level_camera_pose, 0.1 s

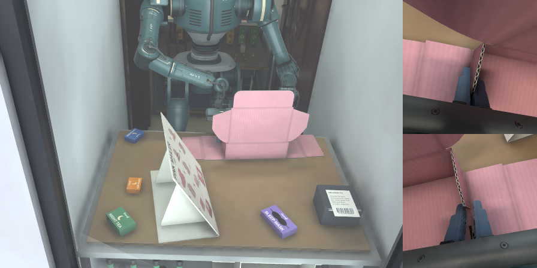R 115 919 1294, 6 80 -59, -99 0 -10, 14. L 359 936 1279, 2 92 -40, -100 0 -6, 2. Base. Camera 1769, 2 57 82, 100 -4 0
R529730574506580441401500490014 L590734570502592460400500494002 B500500500

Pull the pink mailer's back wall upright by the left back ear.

R529730573506580440400500490014 L590738570502593463400500493000
